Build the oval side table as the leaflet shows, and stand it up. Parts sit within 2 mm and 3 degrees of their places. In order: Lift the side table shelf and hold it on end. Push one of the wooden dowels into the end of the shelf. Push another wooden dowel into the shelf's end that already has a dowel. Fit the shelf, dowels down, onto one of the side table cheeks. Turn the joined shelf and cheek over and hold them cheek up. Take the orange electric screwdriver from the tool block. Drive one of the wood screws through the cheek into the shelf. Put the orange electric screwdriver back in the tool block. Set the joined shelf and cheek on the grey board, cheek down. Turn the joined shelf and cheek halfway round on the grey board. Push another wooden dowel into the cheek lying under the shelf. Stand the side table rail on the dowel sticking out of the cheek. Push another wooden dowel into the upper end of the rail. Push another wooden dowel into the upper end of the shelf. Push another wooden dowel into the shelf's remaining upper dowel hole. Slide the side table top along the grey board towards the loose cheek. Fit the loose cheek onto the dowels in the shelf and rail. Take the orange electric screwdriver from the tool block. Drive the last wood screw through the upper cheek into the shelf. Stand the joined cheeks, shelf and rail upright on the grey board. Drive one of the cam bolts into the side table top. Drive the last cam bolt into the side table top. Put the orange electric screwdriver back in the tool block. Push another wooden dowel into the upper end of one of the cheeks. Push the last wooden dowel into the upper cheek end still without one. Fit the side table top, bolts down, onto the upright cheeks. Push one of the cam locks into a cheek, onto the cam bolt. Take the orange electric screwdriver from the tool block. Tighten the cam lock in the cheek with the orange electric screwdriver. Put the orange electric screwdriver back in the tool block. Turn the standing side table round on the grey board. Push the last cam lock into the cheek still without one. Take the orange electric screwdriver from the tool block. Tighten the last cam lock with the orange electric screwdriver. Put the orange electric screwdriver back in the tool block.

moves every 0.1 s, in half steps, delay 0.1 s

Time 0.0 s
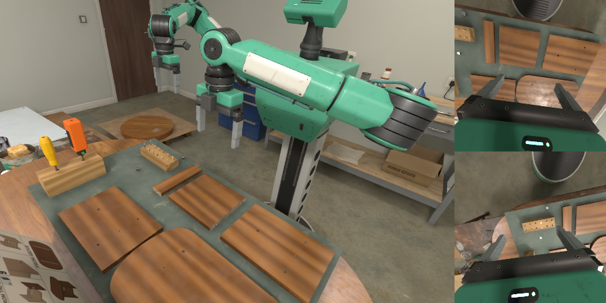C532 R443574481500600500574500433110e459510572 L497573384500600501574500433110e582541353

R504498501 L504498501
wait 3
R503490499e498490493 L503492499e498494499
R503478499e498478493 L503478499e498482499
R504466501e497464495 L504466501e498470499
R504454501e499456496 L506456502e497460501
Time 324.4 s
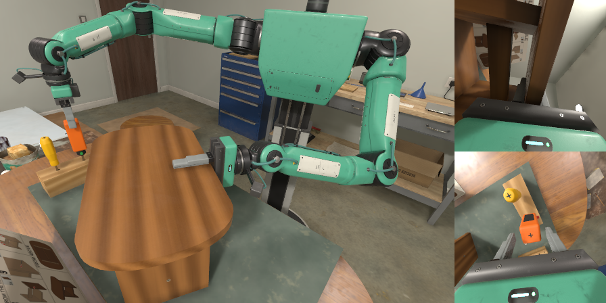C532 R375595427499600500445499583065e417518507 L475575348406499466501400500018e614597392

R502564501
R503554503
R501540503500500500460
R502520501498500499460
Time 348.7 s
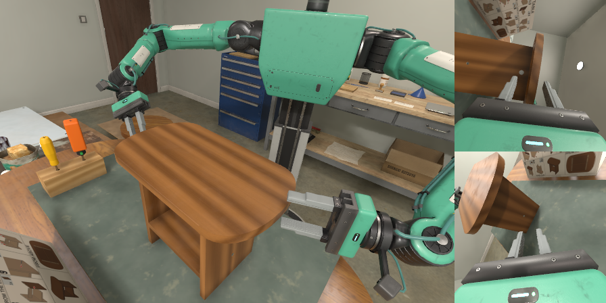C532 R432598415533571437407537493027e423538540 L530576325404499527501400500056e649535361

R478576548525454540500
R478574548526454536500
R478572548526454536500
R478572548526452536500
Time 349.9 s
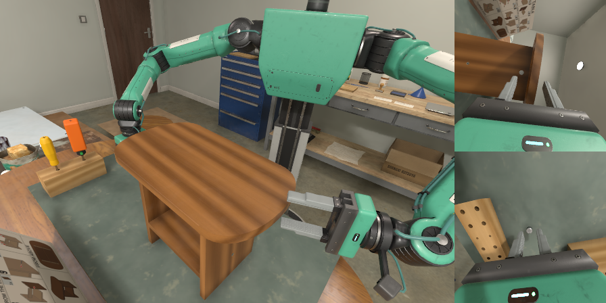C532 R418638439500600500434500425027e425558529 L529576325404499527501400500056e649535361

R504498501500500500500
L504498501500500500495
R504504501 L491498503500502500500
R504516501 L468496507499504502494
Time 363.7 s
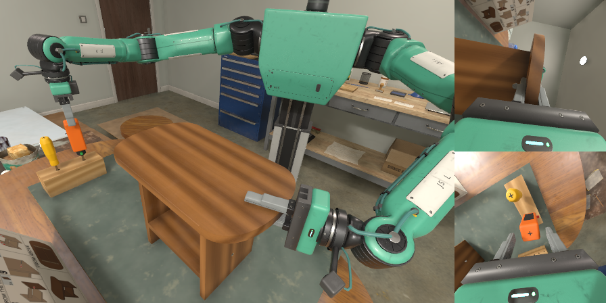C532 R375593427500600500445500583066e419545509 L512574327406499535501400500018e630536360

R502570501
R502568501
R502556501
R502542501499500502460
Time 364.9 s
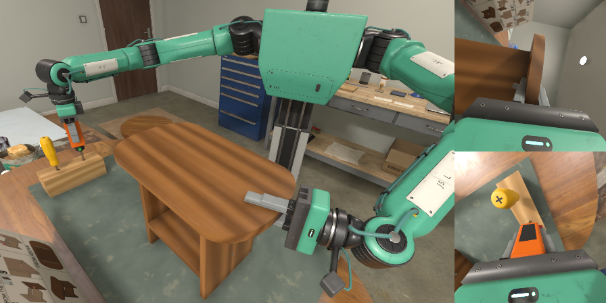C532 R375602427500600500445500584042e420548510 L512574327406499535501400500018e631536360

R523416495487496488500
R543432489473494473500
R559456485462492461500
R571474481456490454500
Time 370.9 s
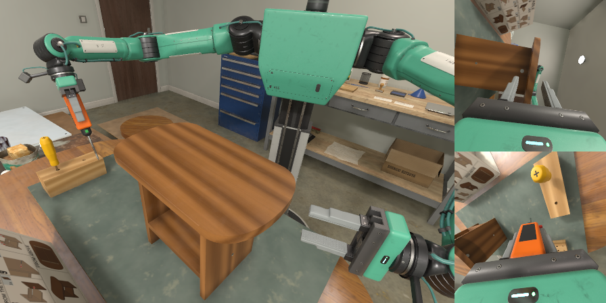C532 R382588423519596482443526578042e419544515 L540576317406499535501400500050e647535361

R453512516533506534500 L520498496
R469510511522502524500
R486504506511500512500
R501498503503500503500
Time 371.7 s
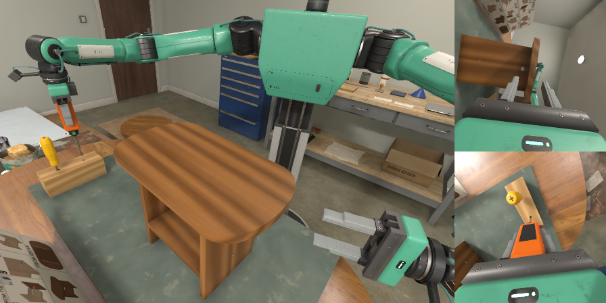C532 R374590426500600500443500582042e419544508 L542576316406499535501400500050e648536361

hold
R506496500
hold
R506496502
hold
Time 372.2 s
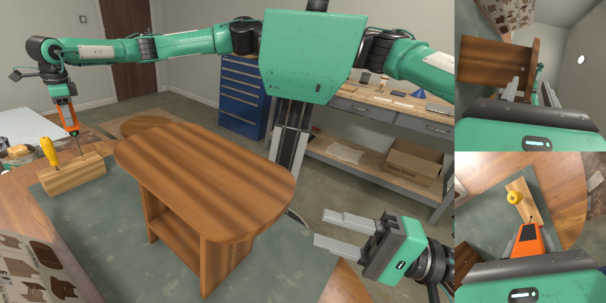C532 R375591426500600500443500582042e419544508 L542576316406499535501400500050e648536361

hold
R505498506499500502500
R505500510
R506504508499500502500
R505508504
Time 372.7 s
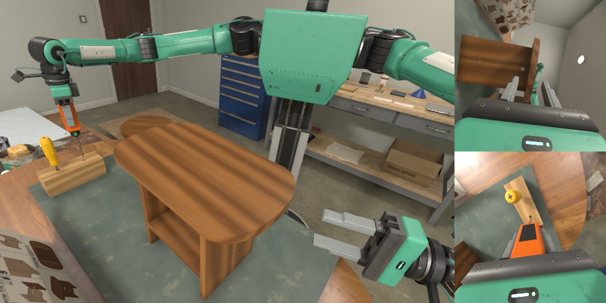C532 R375592427499600500443500582042e419544510 L542576316406499535501400500050e648536361

R504516501
R502524501
R503536503
R503546503
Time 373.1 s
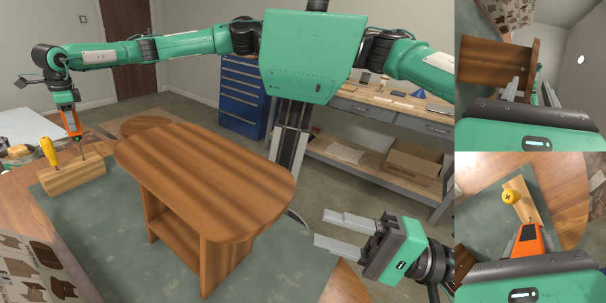C532 R375598427499600499443500582042e419546511 L542576316406499535501400500050e648536361

R503544503
R503538503
R503528503
R503522503501500503522
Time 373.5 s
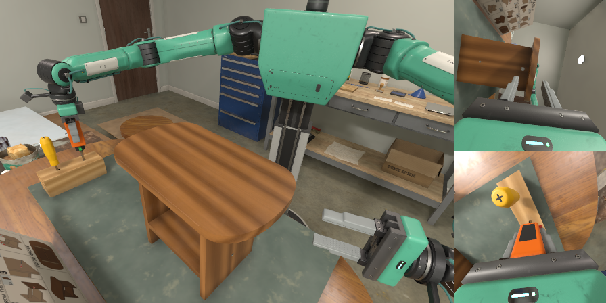C532 R375608427499600499443500582042e420549511 L542576316406499535501400500050e648536361

R503508503
hold
R504496501500500500500
R504494501
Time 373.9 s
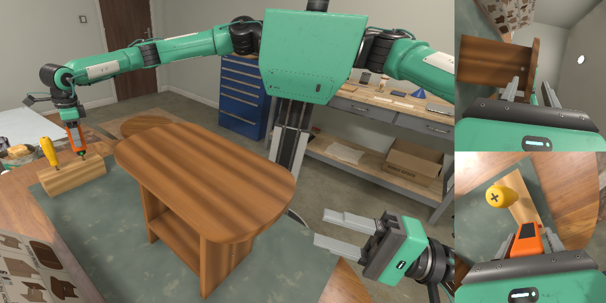C532 R375609427499600499443500582064e420549511 L542576316406499535501400500050e648536361

R502478501
R502456501
R504430501
R506410502
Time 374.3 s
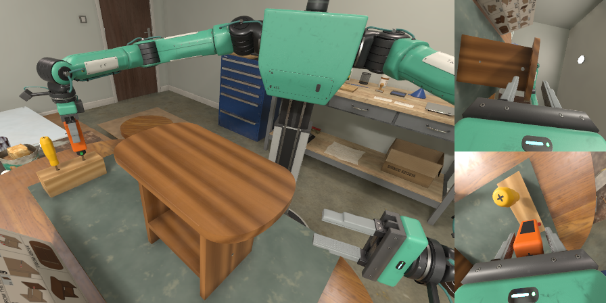C532 R375601427499600499443500582064e419546511 L542576316406499535501400500050e648536361

R512406510
R519410521
R532430538
R545450550
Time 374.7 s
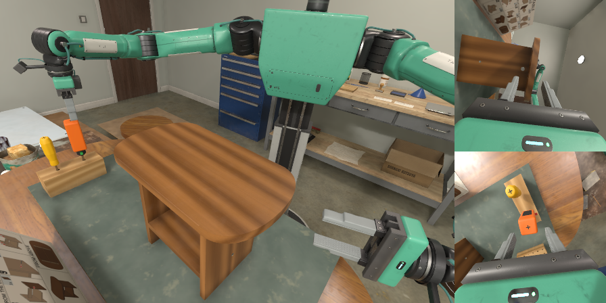C532 R380581432498600499444500583064e419540517 L542576316406499535501400500050e648536361

R542468547
R531478533
R518490516
hold
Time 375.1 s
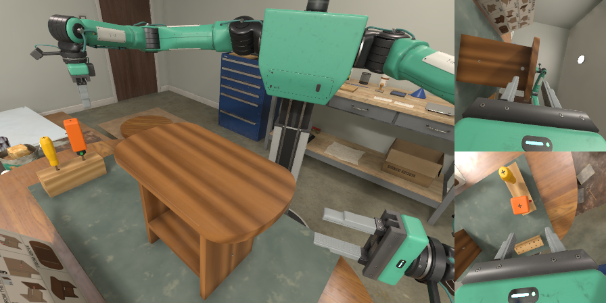C532 R385577438498600499444500583064e419536526 L542576316406499535501400500050e648536361

hold
hold
hold
hold
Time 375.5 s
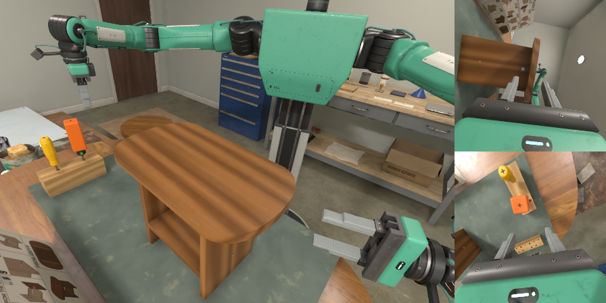C532 R385578438499600499444500583064e419536526 L542576316406499535501400500050e648536361

R503494503
hold
hold
hold
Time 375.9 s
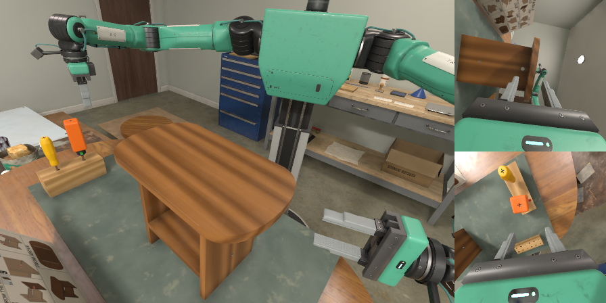C532 R385577438499600499444500583064e419535526 L542576316406499535501400500050e648536361

hold
hold
hold
hold
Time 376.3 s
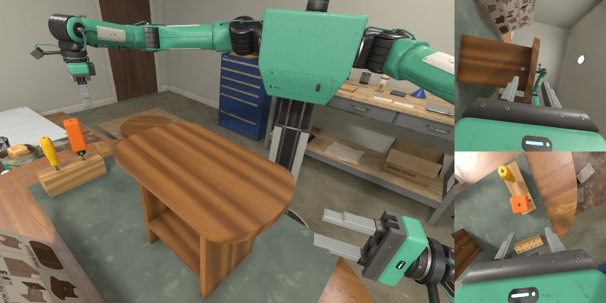C532 R385577438499600499444500583064e419535526 L542576316406499535501400500050e648536361

hold
hold
hold
hold
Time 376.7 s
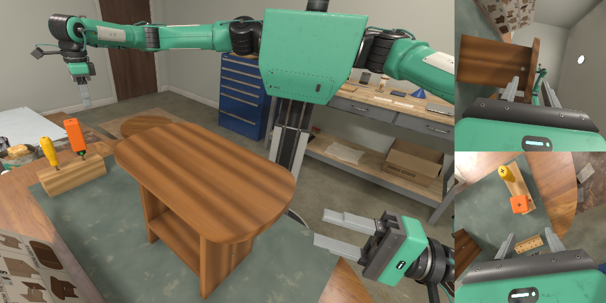C532 R385577438499600499444500583064e419535526 L542576316406499535501400500050e648536361

done
